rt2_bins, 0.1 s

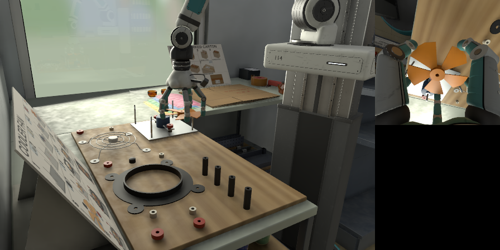R 380 -285 937, 0 1 -100, 67 -75 -1, 131, tips 0 -74 147, 70 -23 147, 43 59 147, -43 59 147, -70 -23 147. Base. Camera 1072 445 1243, -66 -67 -33, -71 70 1

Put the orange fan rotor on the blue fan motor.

0 125 111 135 128 128 141 68 128 128 128 128 128 128 128 128 128 128 128 128 128 128 128 128 128 128
